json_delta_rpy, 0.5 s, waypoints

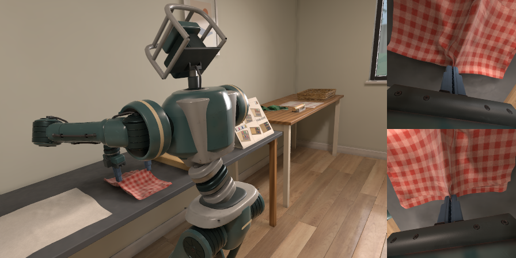R 423 -38 856, 0 5 -100, 100 4 1, 3. L 433 119 857, 0 -7 -100, -100 -3 0, 2. Base. Camera -569 630 1336, 68 -69 -25, -73 -68 -8

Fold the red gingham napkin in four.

{"right": {"position": {"x": 5.6, "y": -0.8, "z": 53.0}, "rotation": {"roll": 0.0, "pitch": 0.0, "yaw": -0.5}}, "left": {"position": {"x": 2.8, "y": -0.2, "z": 53.0}, "rotation": {"roll": 0.5, "pitch": 0.0, "yaw": -0.5}, "grip": 0.02}}
